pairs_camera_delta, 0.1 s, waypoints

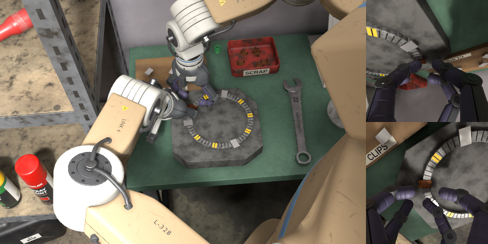R 25 -51 1027, 7 55 83, 86 39 -33, 32, tips 0 -25 130, 0 24 131. L -4 -33 1013, 29 3 96, -90 -34 28, 14, tips 0 15 146, 0 -16 147. Base. Camera 896, -6 -55 -83

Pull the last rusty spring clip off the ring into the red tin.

R: position x=-4 y=+8 z=+6 rotation rx=+0.0 ry=-0.2 rz=+0.2 grip=-1 thumb thumb_x=+0 thumb_y=+0 thumb_z=+1 index index_x=+0 index_y=+0 index_z=+0 | L: position x=+0 y=+0 z=+0 grip=+1 index index_x=+0 index_y=+0 index_z=+0 | base forward=+0 left=+0 turn_left=+0.0
